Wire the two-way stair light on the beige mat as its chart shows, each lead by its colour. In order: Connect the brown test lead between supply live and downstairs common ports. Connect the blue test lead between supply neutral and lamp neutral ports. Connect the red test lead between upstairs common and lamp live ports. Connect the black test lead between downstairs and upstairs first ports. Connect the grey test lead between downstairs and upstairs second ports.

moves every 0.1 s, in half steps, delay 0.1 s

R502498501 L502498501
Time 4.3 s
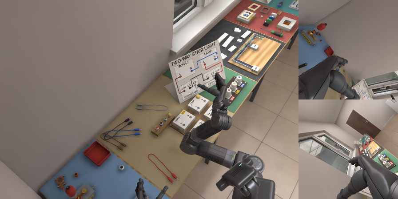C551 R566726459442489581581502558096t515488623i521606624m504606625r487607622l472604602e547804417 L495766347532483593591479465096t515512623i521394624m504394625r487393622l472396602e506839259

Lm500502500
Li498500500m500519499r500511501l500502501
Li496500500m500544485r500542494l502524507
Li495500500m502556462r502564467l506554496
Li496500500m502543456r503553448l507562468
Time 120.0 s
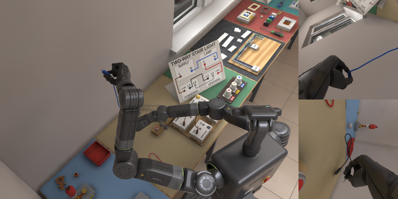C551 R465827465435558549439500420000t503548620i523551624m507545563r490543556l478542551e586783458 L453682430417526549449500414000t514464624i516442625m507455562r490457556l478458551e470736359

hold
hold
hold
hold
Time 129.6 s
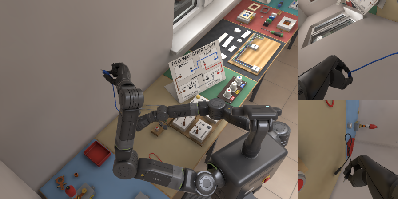C551 R465827465435558549439500420000t503548620i523551624m507545563r490543556l478542551e586783458 L453682430417526549449500414001t514464624i516441625m507455562r490457556l478458551e470736359

hold
Lt500489497
hold
hold
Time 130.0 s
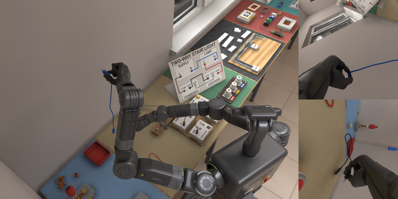C551 R465827465435558549439500420000t503548620i523551624m507545563r490543556l478542551e586783458 L453682430417526549449500414000t514464624i516441625m507455562r490457556l478458551e470736359

R506502495501500498500
R511508493497498495500
R516516488494498492500
R519522485491498489500
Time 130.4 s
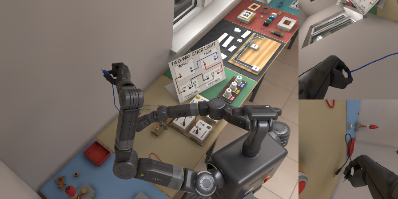C551 R465828464435559549440500420000t503548620i523551624m507545563r490543556l478542551e586783458 L453682430417526549449500414000t513463624i516441626m507455562r490457556l478458551e470736359

R522528482489496486500
R523530480488496484500
R525530480488496484500
R523528480488496484500
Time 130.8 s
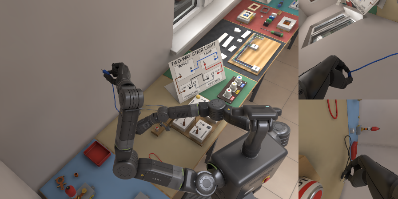C551 R469834461440567543441500419000t503548620i523551624m507545563r490543556l478542551e587785458 L453682430417526549449500414000t513463624i516441626m507455562r490457556l478458551e470736359

R520526481489496486500
R517520484493498489500
R511512491496498493500
R507504496
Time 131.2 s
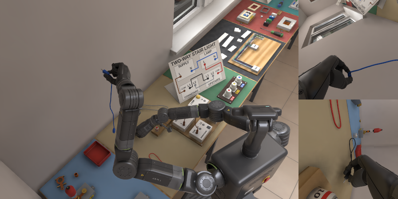C551 R473840457446575537443500418000t503548620i523551624m507545563r490543556l478542551e586786457 L453682430417526549449500414000t513463624i516441626m507455562r490457556l478458551e470736359

hold
hold
hold
hold
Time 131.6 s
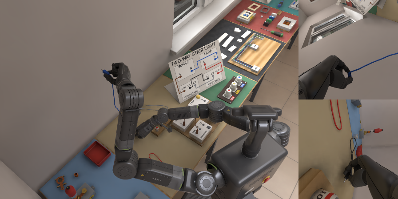C551 R473841457447576536444500417000t503548620i523551623m507545563r490543556l478542551e586787456 L453682430417526549449500414000t513463624i516441626m507455562r490457556l478458551e470736359

hold
hold
hold
hold
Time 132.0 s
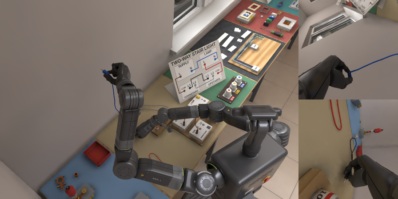C551 R473841457447576536444500417000t503548620i523551623m507545563r490543556l478542551e586787456 L453682430417526549449500414000t513463624i516441626m507455562r490457556l478458551e470736359

hold
hold
Rt513508498i496488495m500500501r500500501l500500501 L509504498498512499500
Rt511497501i495497498m500499505r500500503l500500503 L516514496498522499500
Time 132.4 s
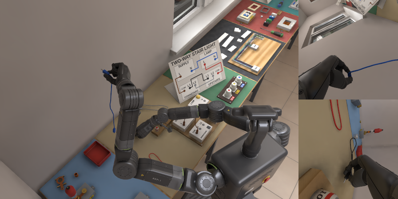C551 R473841457447576536444500417000t503548620i523551623m507545563r490543556l478542551e586787456 L453682430417526549449500414000t513463624i516441626m507455562r490457556l478458551e470736359

Rt510484504i495510501m500499506r500498509l501498506 L518524495498528499500t502490497
R503492497t514481504i498517502m500498508r500499506l501498505 L522528496498530499500e488530476
R513474491t514485503i497518502m500498505 L526530495498530499500
R528454483t509489501m500499504r500500502l500500502 L532534497498530499500
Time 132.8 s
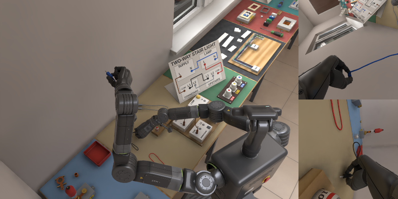C551 R473841457447577536444500417004t509533623i517560625m507544569r490541563l478540556e586787456 L456687430426527562436499424000t514463624i516441626m507455562r490457556l478458551e468740356

R555436470499494502500t503497500i498503500r500500502l500500502e551466559 L538540497498530499500
R580428455499486502500i500499500m500501502 L542542500498530499500
R599434446501476502500r500500502 L547546497496530499500t501488496i502512496
R607446440501468502500t499501500i500498500r500499501l501500501 L551548498496530499500t502486495i503515495
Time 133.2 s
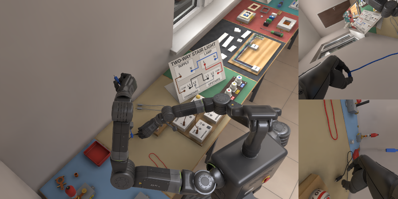C551 R482831451445576534447500415018t516524624i515570626m507543573r490541565l478540558e596780467 L463694430440528575422499438000t514463624i516441626m507455562r490457556l478458551e466747352

R610458439501464504500e580488547 L555550498497530497500t501488496i502512496
R610464439501464504500l501499501 L556550500499528498500t501486495i502515495
R611470437501466502500 L557552498498528499500t502484494i502517493
R609476436501470502500 L559554499498530499500t502487495i503515494
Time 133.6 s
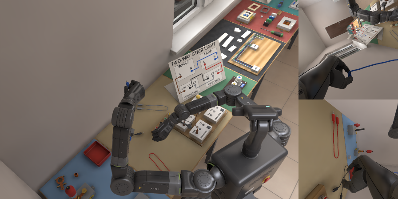C551 R502822439437574523466500406016t515525624i515569626m507543574r490540566l479540559e612776477 L473704430456530585411499454000t514463624i516441626m507455562r490457556l478458551e465755348

R585490446499478502500 L559554499496530499500t502489496i502513495
R558502459500486500500e529500509 L556554500496530499500t502487495i503514495
R528506477e510498503 L550552500496530499500t501491497i501510497
R509502490500498500500e501494502 L544552500499530498500t501489497i501511497
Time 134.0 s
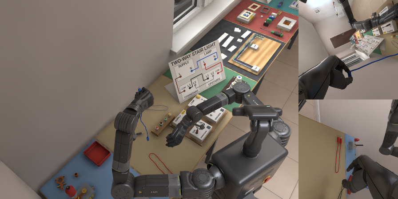C551 R519819429433573513481500402016t515525624i515568626m507543574r490540566l479539560e623777481 L485715430474531591404498473000t514463624i516441625m507455562r490457556l478458551e465763345

Re500502500 L539550501499530498500t501491497i501510497
L537550501498530499500
L533546501498530499500i502511496
L527544500496530499500
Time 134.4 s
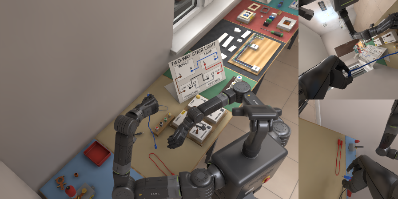C551 R520820427433573512482500402016t515525624i515568626m507543574r490540566l479539560e623776481 L493726431493532594400499493000t514463624i516440626m507455562r490457556l478458551e465770344

L521542500496528499500e504526507
L516538501498526499500e503522503
L513536500498516499500e503520497
L511532499
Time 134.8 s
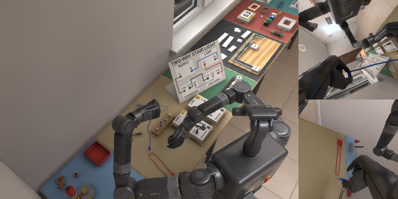C551 R520820428433573512482500402016t515525624i515568626m507543574r490540566l479539560e623776481 L498734431511534594401500511000t514463624i516441626m507455562r490457556l478458551e466776345

L508526500
L506520500
L504512499
L502504499
